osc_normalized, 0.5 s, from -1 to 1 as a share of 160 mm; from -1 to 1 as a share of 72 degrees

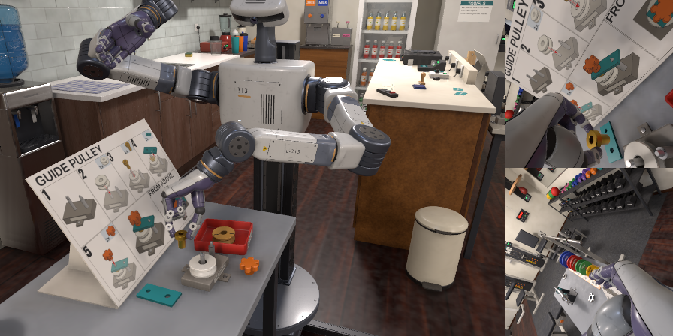R 537 -162 485, 76 62 -20, 52 -76 -38, 96, tips 15 -12 123, 21 106 124, 4 106 125, -13 107 122, -28 104 102. L 662 13 115, 39 6 -92, -17 99 0, 12, tips 15 -28 124, 15 -64 125, 7 -45 63, -10 -41 57, -22 -41 51. Camera 1271 385 553, -87 -31 -39, -33 94 0

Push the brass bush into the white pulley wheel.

[0.000, 0.000, 0.000, 0.000, 0.000, 0.000, -1.00, 0.000, 0.000, 0.000, 0.000, 0.000, 0.000, 0.000, 0.000, 0.000, 0.000, 0.000, 0.000, 0.000, 0.000, 0.000, -0.076, 0.212, -0.044, 0.000, 0.000, 0.000, 1.00, 0.000, 0.000, 0.000, 0.000, 0.000, 0.000, 0.000, 0.000, 0.000, -0.002, -0.007, -0.007, 0.000, 0.000, 0.000]
